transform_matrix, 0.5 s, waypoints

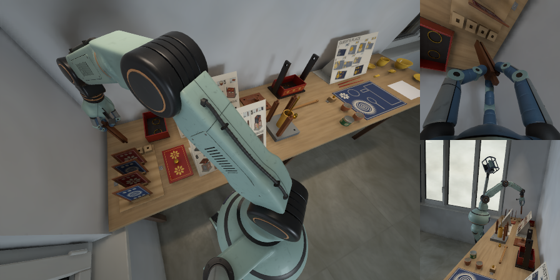R 581 339 1080, 16 26 -95, 23 93 29, 19, tips 0 -15 146, 18 9 151, -16 8 151. Base. Head -32 57. Camera 29 174 1550, 46 -29 -84, -53 -85 0
matrix: -0.959 0.233 0.160 0.581 0.268 0.929 0.256 0.339 -0.089 0.288 -0.953 1.080; gripper: 0.019; thumb: 0.000 -0.015 0.146; index: 0.018 0.009 0.151; middle: -0.016 0.008 0.151
base: 0.000 0.000 0.000
head: -0.559 1.000

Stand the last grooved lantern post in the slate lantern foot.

matrix: -0.844 0.439 0.307 0.542 0.489 0.866 0.104 0.170 -0.220 0.238 -0.946 1.157; gripper: 0.004; thumb: 0.000 -0.010 0.144; index: 0.006 0.005 0.148; middle: -0.004 0.003 0.146
head: -0.557 0.999
